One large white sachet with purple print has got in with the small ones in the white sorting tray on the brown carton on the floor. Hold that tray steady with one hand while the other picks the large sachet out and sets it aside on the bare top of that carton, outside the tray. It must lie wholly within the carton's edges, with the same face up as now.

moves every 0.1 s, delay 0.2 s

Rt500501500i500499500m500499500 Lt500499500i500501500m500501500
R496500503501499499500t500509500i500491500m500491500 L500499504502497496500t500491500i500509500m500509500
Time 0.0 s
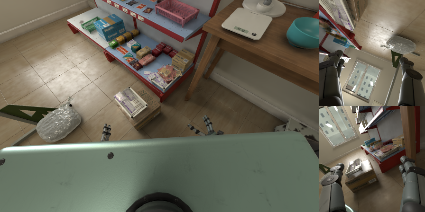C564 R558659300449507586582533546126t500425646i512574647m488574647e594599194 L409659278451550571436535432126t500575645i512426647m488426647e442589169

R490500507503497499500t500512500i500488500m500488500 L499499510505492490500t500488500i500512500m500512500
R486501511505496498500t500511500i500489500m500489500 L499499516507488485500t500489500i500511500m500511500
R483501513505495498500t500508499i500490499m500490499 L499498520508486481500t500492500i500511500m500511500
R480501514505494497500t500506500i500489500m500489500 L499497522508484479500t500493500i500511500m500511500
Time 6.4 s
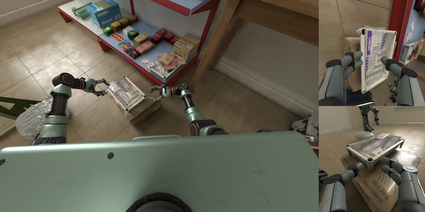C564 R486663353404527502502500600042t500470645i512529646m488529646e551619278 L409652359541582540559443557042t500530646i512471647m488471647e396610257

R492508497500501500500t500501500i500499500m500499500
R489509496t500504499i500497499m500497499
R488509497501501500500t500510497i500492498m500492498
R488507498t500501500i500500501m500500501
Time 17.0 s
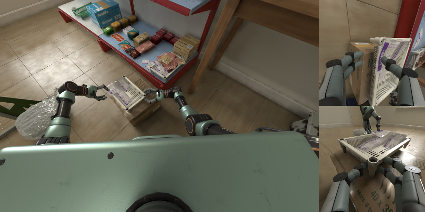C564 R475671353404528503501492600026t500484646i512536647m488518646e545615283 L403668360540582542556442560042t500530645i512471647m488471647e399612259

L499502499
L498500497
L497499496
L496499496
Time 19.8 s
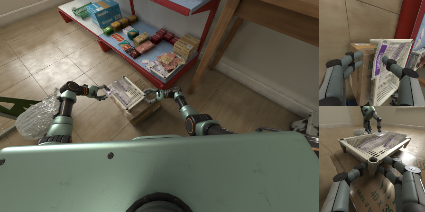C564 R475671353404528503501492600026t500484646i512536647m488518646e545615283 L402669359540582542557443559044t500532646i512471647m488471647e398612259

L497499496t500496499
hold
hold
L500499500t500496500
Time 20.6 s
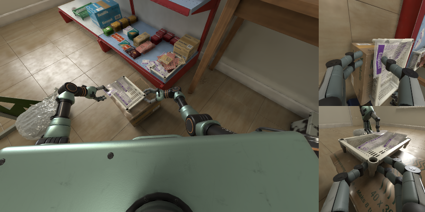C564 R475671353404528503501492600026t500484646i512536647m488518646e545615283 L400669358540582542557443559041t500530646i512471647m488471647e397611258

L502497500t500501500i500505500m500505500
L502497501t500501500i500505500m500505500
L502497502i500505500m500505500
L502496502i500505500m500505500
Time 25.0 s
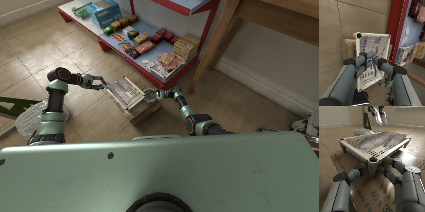C564 R475671353404528503501492600026t500484646i512536647m488518646e545615283 L408645362539582541557443559000t500510645i512498647m488497648e395608260

hold
hold
hold
hold
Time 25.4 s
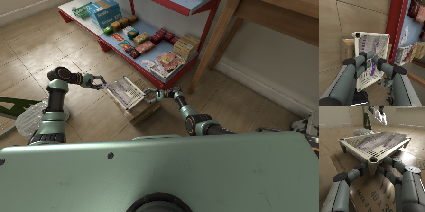C564 R475671353404528503501492600026t500484646i512536647m488518646e545615283 L408645362540582541557443559000t500509645i512497648m488497648e395608260

hold
hold
hold
hold
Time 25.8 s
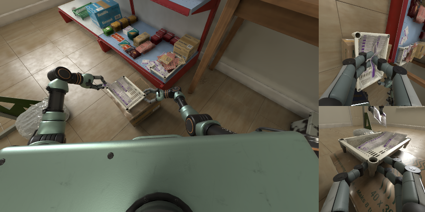C564 R475671353404528503501492600026t500484646i512536647m488518646e545615283 L408645362540582541557443559000t500509645i512497648m488497648e395608260

hold
hold
hold
hold
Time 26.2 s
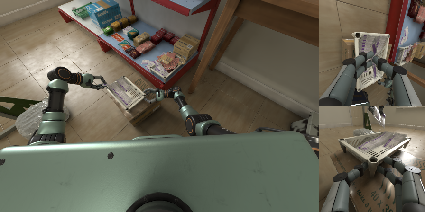C564 R475671353404528503501492600026t500484646i512536647m488518646e545615283 L408645362540582541557443559000t500510645i512497648m488497648e395608260

hold
hold
hold
hold
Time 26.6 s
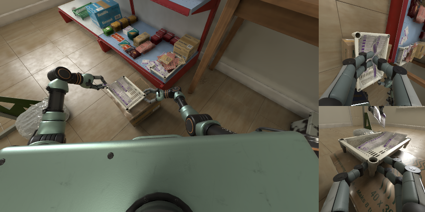C564 R475671353404528503501492600026t500484646i512536647m488518646e545615283 L408645362540582541557443559000t500510645i512497648m488497648e395608260

hold
hold
hold
hold
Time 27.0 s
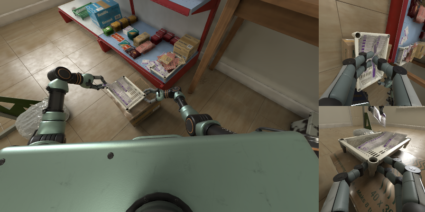C564 R475671353404528503501492600026t500484646i512536647m488518646e545615283 L408645362540582541557443559000t500510645i512497648m488497648e395608260

hold
hold
hold
hold
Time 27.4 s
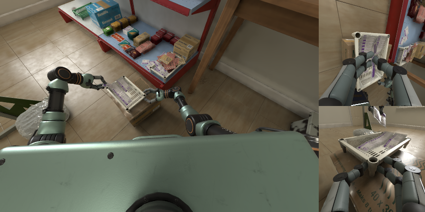C564 R475671353404528503501492600026t500484646i512536647m488518646e545615283 L408645362540582541557443559000t500510645i512497648m488497648e395608260

hold
hold
hold
hold
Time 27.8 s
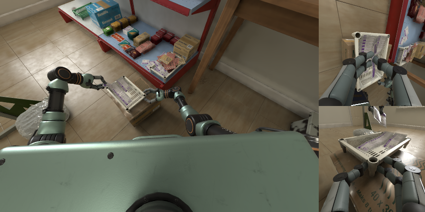C564 R475671353404528503501492600026t500484646i512536647m488518646e545615283 L408645362540582541557443559000t500510645i512497648m488497648e395608260

hold
hold
hold
hold
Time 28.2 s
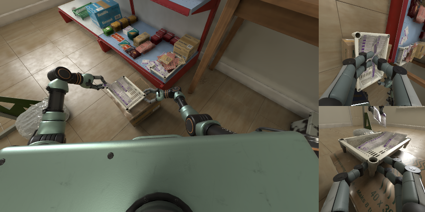C564 R475671353404528503501492600026t500484646i512536647m488518646e545615283 L408645362540582541557443559000t500510645i512497648m488497648e395608260

hold
hold
hold
hold
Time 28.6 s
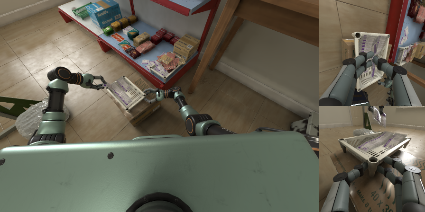C564 R475671353404528503501492600026t500484646i512536647m488518646e545615283 L408645362540582541557443559000t500510645i512497648m488497648e395608260

hold
hold
hold
hold
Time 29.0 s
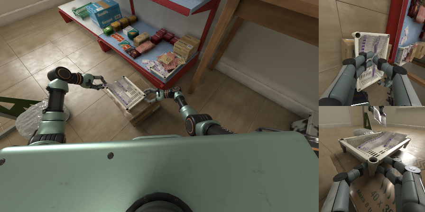C564 R475671353404528503501492600026t500484646i512536647m488518646e545615283 L408645362540582541557443559000t500510645i512497648m488497648e395608260

hold
hold
hold
hold
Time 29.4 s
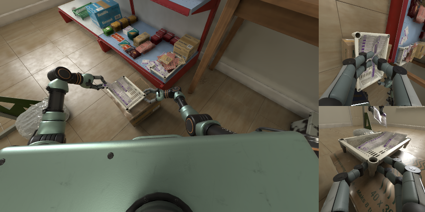C564 R475671353404528503501492600026t500484646i512536647m488518646e545615283 L408645362540582541557443559000t500510645i512497648m488497648e395608260

hold
hold
hold
hold
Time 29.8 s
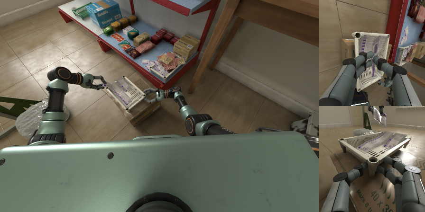C564 R475671353404528503501492600026t500484646i512536647m488518646e545615283 L408645362540582541557443559000t500510645i512497648m488497648e395608260

hold
hold
hold
hold
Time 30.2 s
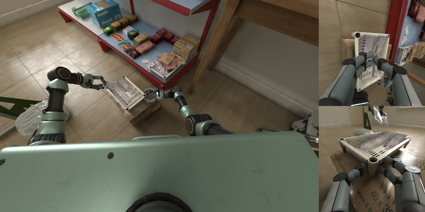C564 R475671353404528503501492600026t500484646i512536647m488518646e545615283 L408645362540582541557443559000t500510645i512497648m488496648e395608260

hold
hold
hold
hold
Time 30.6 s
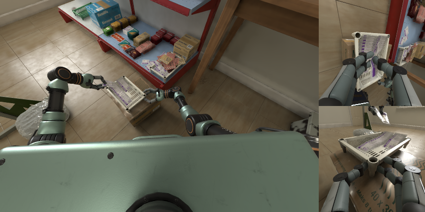C564 R475671353404528503501492600026t500484646i512536647m488518646e545615283 L408645362540582541557443559000t500510645i512497648m488498648e395608260

hold
hold
hold
hold
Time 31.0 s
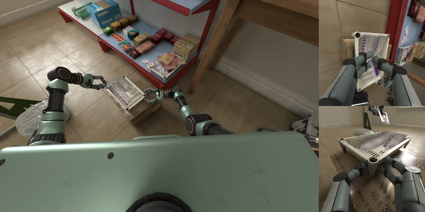C564 R475671353404528503501492600026t500484646i512536647m488518646e545615283 L408645362540582541557443559000t500510645i512497648m488499647e395608260

hold
hold
hold
hold
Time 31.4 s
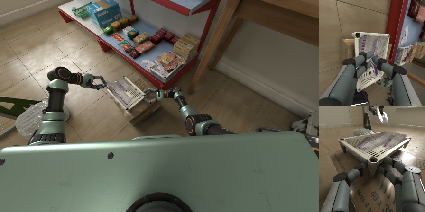C564 R475671353404528503501492600026t500484646i512536647m488518646e545615283 L408645362540582541557443559000t500510645i512496648m488499647e395608260

hold
hold
hold
hold
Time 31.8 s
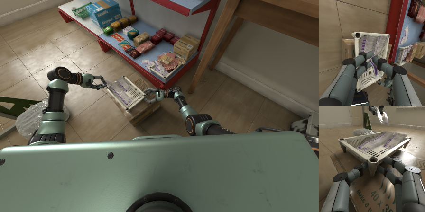C564 R475671353404528503501492600026t500484646i512536647m488518646e545615283 L408645362540582541557443559000t500509645i512496648m488499648e395608260

hold
hold
hold
hold
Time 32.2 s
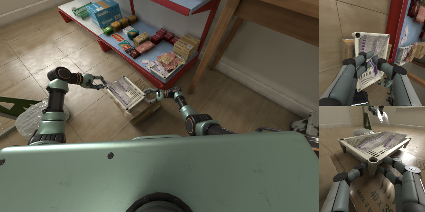C564 R475671353404528503501492600026t500484646i512536647m488518646e545615283 L408645362540582541557443559000t500509645i512496648m488498648e395608260

hold
hold
hold
hold
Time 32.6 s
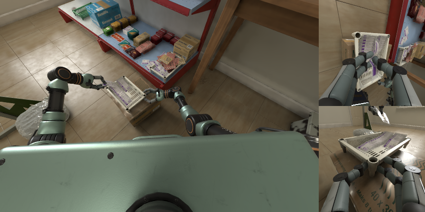C564 R475671353404528503501492600026t500484646i512536647m488518646e545615283 L408645362540582541557443559000t500509645i512496648m488500647e395608260

hold
hold
hold
hold
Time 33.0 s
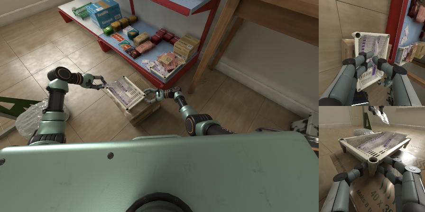C564 R475671353404528503501492600026t500484646i512536647m488518646e545615283 L408645362540582541557443559000t500510645i512496648m488499647e395608260

hold
hold
hold
hold
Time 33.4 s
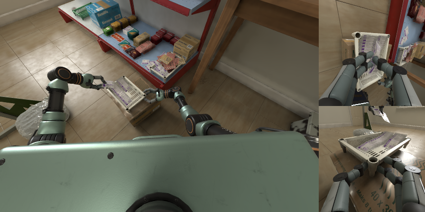C564 R475671353404528503501492600026t500484646i512536647m488518646e545615283 L408645362540582541557443559000t500509645i512496648m488500647e395608260

hold
hold
hold
hold
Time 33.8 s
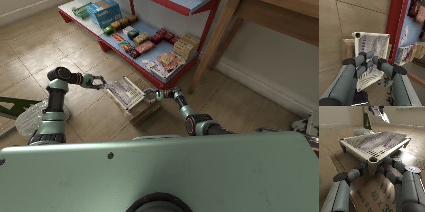C564 R475671353404528503501492600026t500484646i512536647m488518646e545615283 L408645362540582541557443559000t500509645i512496648m488499647e395608260

hold
hold
hold
hold
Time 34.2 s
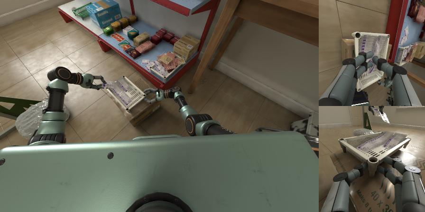C564 R475671353404528503501492600026t500484646i512536647m488518646e545615283 L408645362540582541557443559000t500509645i512496648m488499647e395608260

hold
hold
hold
hold
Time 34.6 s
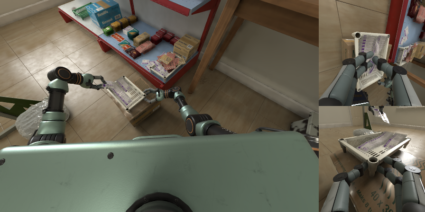C564 R475671353404528503501492600026t500484646i512536647m488518646e545615283 L408645362540582541557443559000t500509645i512496648m488499647e395608260

hold
hold
hold
hold
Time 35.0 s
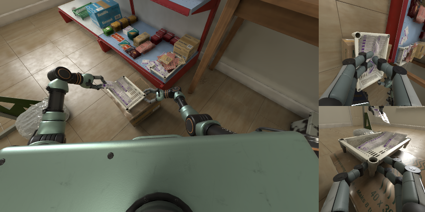C564 R475671353404528503501492600026t500484646i512536647m488518646e545615283 L408645362540582541557443559000t500509645i512496648m488499647e395608260

hold
hold
hold
hold
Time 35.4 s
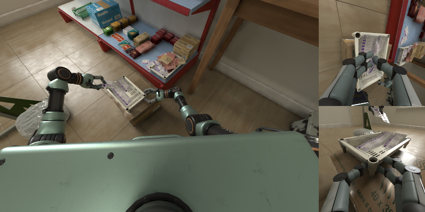C564 R475671353404528503501492600026t500484646i512536647m488518646e545615283 L408645362540582541557443559000t500509645i512496648m488499647e395608260

hold
hold
hold
hold
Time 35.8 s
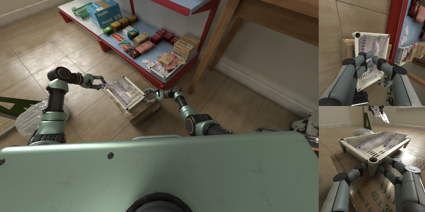C564 R475671353404528503501492600026t500484646i512536647m488518646e545615283 L408645362540582541557443559000t500509645i512496648m488499647e395608260

hold
hold
hold
hold
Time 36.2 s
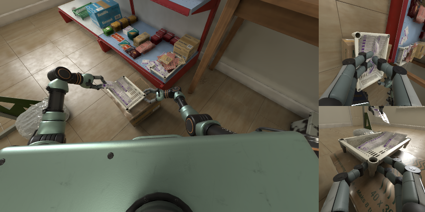C564 R475671353404528503501492600026t500484646i512536647m488518646e545615283 L408645362540582541557443559000t500509645i512496648m488499647e395608260

hold
hold
hold
hold
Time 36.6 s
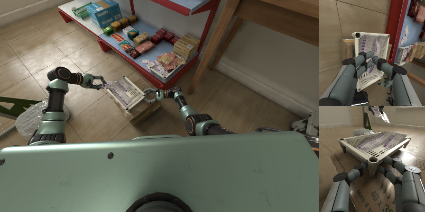C564 R475671353404528503501492600026t500484646i512536647m488518646e545615283 L408645362540582541557443559000t500509645i512496648m488499647e395608260

hold
hold
hold
hold
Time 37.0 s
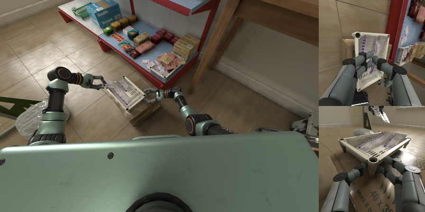C564 R475671353404528503501492600026t500484646i512536647m488518646e545615283 L408645362540582541557443559000t500509645i512496648m488499647e395608260

hold
hold
hold
hold
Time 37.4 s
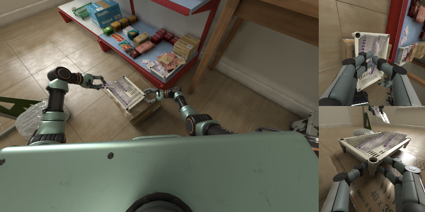C564 R475671353404528503501492600026t500484646i512536647m488518646e545615283 L408645362540582541557443559000t500509645i512496648m488499647e395608260

hold
hold
hold
hold
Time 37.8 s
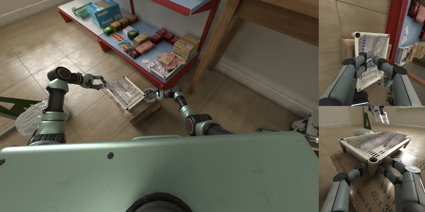C564 R475671353404528503501492600026t500484646i512536647m488518646e545615283 L408645362540582541557443559000t500512646i512498647m488500646e395608260

hold
hold
hold
hold
